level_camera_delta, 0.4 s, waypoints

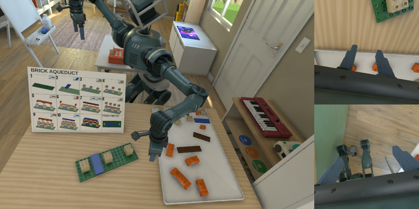R -405 451 1068, 0 100 0, -58 0 82, 110. L 89 637 401, 0 100 1, 5 -1 100, 42. Base. Camera 1526, 11 66 74, 99 -17 0

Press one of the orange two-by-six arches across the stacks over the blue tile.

R500500500 L593518458499559500500 B500500501
